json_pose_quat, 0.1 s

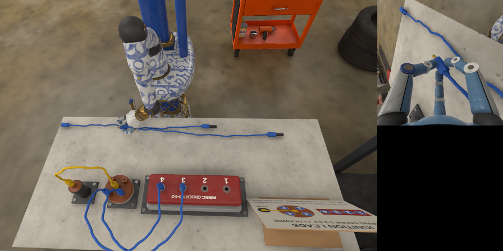R 380 -142 57, -3 -70 -71, 2 71 -70, 19, tips 0 -16 145, 18 8 147, -16 7 147. Base. Camera 960 234 1014, -52 -4 -85, -2 100 -3
{"arm": {"position": [0.380, -0.142, 0.057], "rotation": [0.009, -0.015, -0.925, 0.381], "gripper": 0.019, "thumb": [0.000, -0.016, 0.145], "index": [0.018, 0.008, 0.147], "middle": [-0.016, 0.007, 0.147]}, "base": [0.000, 0.000, 0.000]}

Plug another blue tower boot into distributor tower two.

{"arm": {"rotation": [0.008, -0.015, -0.925, 0.380], "gripper": 0.004, "thumb": [0.000, -0.013, 0.144], "index": [0.008, 0.005, 0.143], "middle": [-0.007, 0.004, 0.143]}}
